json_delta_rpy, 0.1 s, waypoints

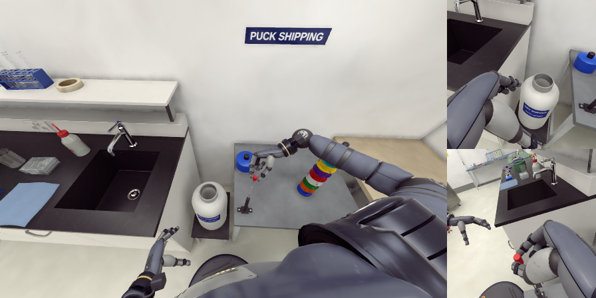R 354 -248 801, -52 59 -61, 75 66 0, 2, tips 15 34 124, 16 59 126, 6 44 73, -10 40 65, -21 39 59. L 262 81 671, 11 -63 -77, -98 -18 0, 96, tips 15 12 123, 21 -106 124, 4 -106 125, -13 -107 122, -28 -104 102. Base. Head -21 49. Camera 123 -28 1297, 61 -24 -75, -36 -93 0

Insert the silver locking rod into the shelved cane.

{"right": {"position": {"x": -0.5, "y": -0.5, "z": 4.1}, "rotation": {"roll": -0.1, "pitch": 0.0, "yaw": -0.7}, "grip": 0.00, "thumb": {"thumb_x": 0.9, "thumb_y": 9.3, "thumb_z": -2.5}, "index": {"index_x": 2.6, "index_y": -13.2, "index_z": -4.1}, "middle": {"middle_x": 0.0, "middle_y": 0.0, "middle_z": -4.0}, "ring": {"ring_x": 0.0, "ring_y": 0.0, "ring_z": -4.1}, "little": {"little_x": 1.0, "little_y": 0.0, "little_z": -3.3}}, "left": {"position": {"x": -0.5, "y": -0.8, "z": 0.6}}, "base": {"forward": -0.2, "left": 0.0, "turn_left": 0.0}, "head": {"pan": 0.3, "tilt": 0.0}}
